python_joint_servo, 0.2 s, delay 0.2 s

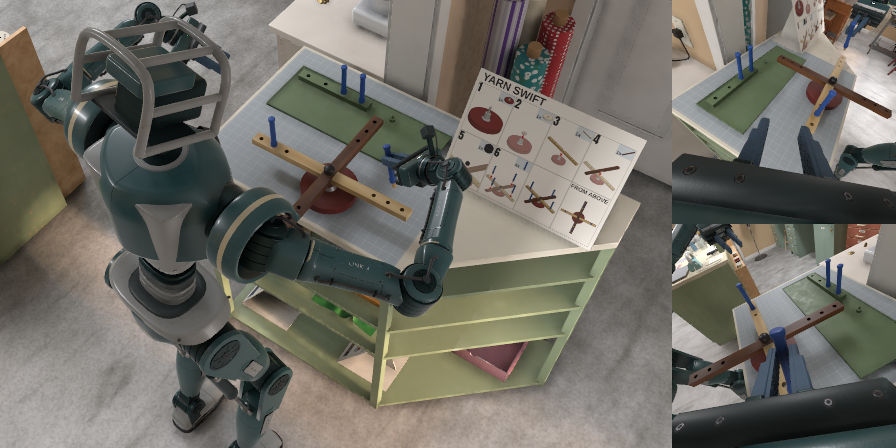R joints 56 56 -59 87 -52 64 -67, 505 -179 196, 8 87 -49, 99 -13 -8, 13. L joints 2 60 11 107 -74 73 -50, 445 321 225, 41 -72 -56, -87 -50 -1, 38. Torso joints 472. Base. Camera -477 -877 1598, 44 39 -81, 67 -74 1
right.servo_j([0.974, 0.975, -1.026, 1.527, -0.911, 1.109, -1.169])
right.gripper.move(0.013)
left.servo_j([0.039, 1.049, 0.200, 1.864, -1.298, 1.265, -0.868])
left.gripper.move(0.038)
torso.move(0.472)
base.move(0.000, 0.000, 0.000)

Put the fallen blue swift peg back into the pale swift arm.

right.servo_j([0.793, 0.976, -0.871, 1.423, -0.620, 1.231, -1.506])
right.gripper.move(0.012)
